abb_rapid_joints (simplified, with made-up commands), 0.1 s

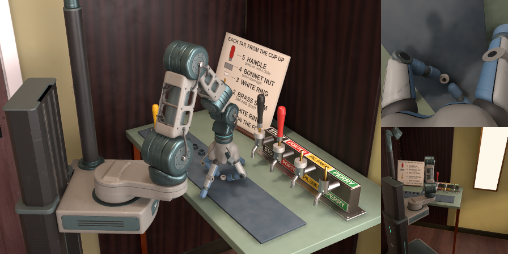R joints 12 -66 12 137 0 31 -95, 381 181 -2, 0 0 -100, -85 53 0, 28, tips 0 -23 127, 124 0 138, 0 23 127, -124 0 138. Torso joints 567. Base. Camera 382 -1356 1011, -6 88 -46, 100 6 -2
MoveAbsJ [12.3,-65.9,12.3,136.9,-0.2,30.8,-94.5], v10, fine, tool0;
g_MoveTo 27.8;
Set_thumb [0.0,-23.5,127.4];
Set_index [123.7,0.0,138.5];
Set_middle [0.0,23.3,127.3];
Set_ring [-124.3,0.0,137.8];
Set_torso [566.6];
Set_base [0.0,0.0,0.0];

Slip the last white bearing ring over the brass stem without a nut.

g_MoveTo 16.1;
Set_thumb [0.0,-12.5,127.4];
Set_index [124.0,0.0,138.2];
Set_middle [0.0,12.3,127.4];
Set_ring [-123.7,0.0,138.5];
